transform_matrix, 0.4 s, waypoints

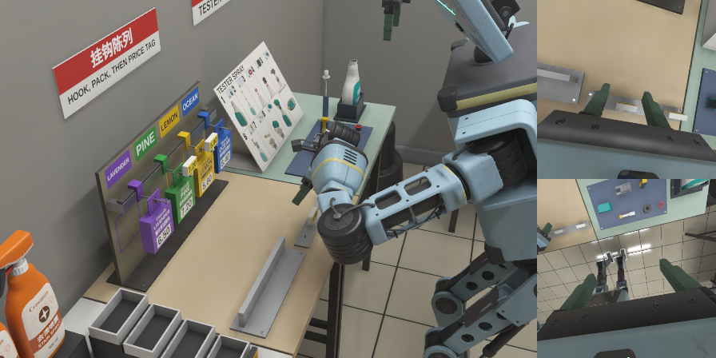R 357 -243 445, 0 0 -100, 0 -100 0, 110. L 497 125 109, 48 -1 -88, -1 -100 1, 57. Base. Camera 127 1355 997, 29 -78 -55, -94 -34 -2
right matrix: 1.000 0.000 -0.001 0.357 0.000 -1.000 0.000 -0.243 -0.001 0.000 -1.000 0.445; gripper: 0.110
left matrix: 0.877 -0.011 0.480 0.497 -0.005 -1.000 -0.013 0.125 0.480 0.009 -0.877 0.109; gripper: 0.057
base: 0.000 0.000 0.000

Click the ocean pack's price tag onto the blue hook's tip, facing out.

right matrix: 1.000 0.000 0.000 0.357 0.000 -1.000 -0.001 -0.243 0.000 0.001 -1.000 0.445
left matrix: 0.882 -0.010 0.471 0.451 -0.004 -1.000 -0.014 0.112 0.471 0.011 -0.882 0.069
base: 0.000 0.000 -0.001
